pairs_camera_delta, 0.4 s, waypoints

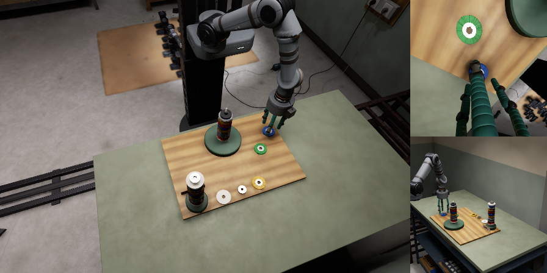R 302 -44 1069, -1 56 83, -100 5 -4, 67. Base. Camera 914, 0 -56 -83

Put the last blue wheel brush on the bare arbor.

position x=-1 y=+14 z=+18 rotation rx=-0.1 ry=-0.2 rz=-0.7 grip=-16 | base forward=+0 left=-1 turn_left=+0.0
